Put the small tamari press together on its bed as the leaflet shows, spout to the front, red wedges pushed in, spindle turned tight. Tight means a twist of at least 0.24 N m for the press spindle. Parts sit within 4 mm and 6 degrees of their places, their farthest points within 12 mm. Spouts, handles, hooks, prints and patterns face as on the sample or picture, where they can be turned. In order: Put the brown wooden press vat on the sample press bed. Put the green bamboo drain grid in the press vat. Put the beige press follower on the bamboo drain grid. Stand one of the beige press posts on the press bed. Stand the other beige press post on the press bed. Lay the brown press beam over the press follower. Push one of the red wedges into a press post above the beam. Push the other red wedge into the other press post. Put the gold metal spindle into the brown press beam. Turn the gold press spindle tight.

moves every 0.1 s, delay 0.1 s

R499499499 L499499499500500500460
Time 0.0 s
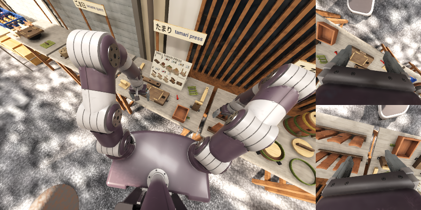C561 R613675322500600500401500514094e589556297 L471652348500600501401500514094e463539307

L504503500500501500460
L511509501500502500460
L522519504500503500484
L534529507500504500500
L543536508501506500500
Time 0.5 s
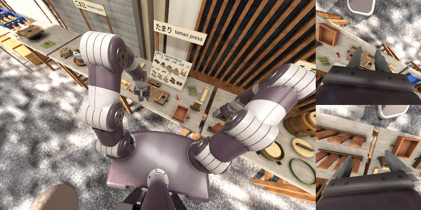C561 R613674322500600500401500514094e589556297 L481661350500600500402500518040e470545314

L547539509501507499500
L548540508500506499500
L548540508500506499500
L548540509501507499500
L548540509501507499500
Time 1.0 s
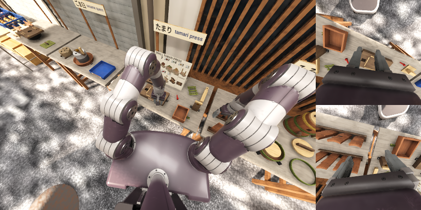C561 R613675321500600500401500514094e588556297 L507682355499600500404499530040e489565325

L548540509501507499500
L548540509501506498500
L548541510501506498500
L547541509501507499500
L541538508501506499500
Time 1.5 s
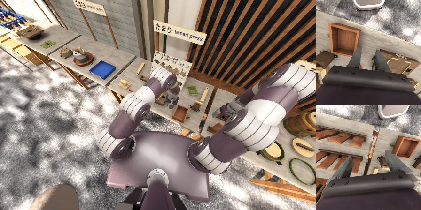C561 R613675321500600500401500514094e588556297 L533704360499600500409499541040e506592328

L532534506501504498500
L520525504501503498500
L509514502
L502506500
L500502499
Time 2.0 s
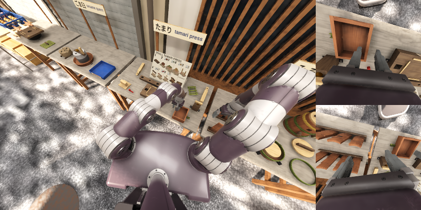C561 R612675321500600500401500514094e588556297 L543716362500600501411500545040e510608327

hold
hold
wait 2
L498498499
hold
L498498499
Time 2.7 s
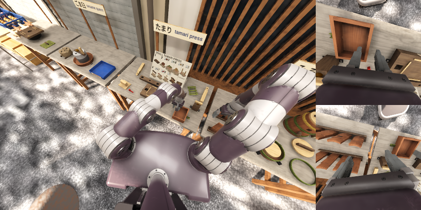C561 R613675321500600500401500514094e588556297 L543716362500600501411500545040e510608327

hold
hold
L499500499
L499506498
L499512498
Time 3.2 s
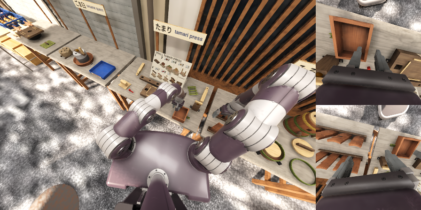C561 R613675321500600500401500514094e588556297 L543717362500600501411500545040e510609327

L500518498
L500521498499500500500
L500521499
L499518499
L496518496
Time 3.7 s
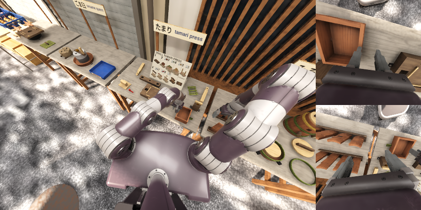C561 R613674322500600500401500514094e589556298 L545725363502600500411501545039e510619328

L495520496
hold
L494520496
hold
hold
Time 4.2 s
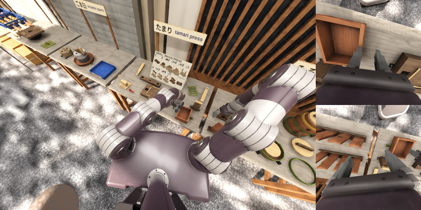C561 R613674322500600500401500514094e590557299 L545725364504600500411503545039e510620329

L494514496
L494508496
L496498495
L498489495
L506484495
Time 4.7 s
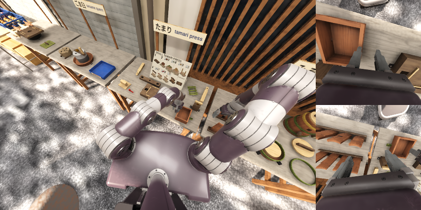C561 R613675321500600500401500514094e588556297 L544723362501600499411501545040e510616327

L512485494
L513490494
L510495496
L506498498
hold
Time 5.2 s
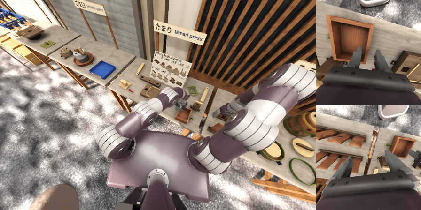C561 R612674321500600500401500514094e588556297 L550719360500600500411500545040e513615325

hold
hold
L498506498
L498513497501500499500
L498519498
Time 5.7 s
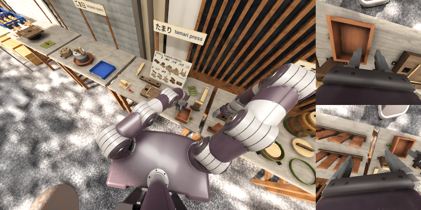C561 R613674321500600500401500514094e588556297 L550722359501600500411500545040e513617324

L498521499
L498517499
L499511499
hold
L499500499
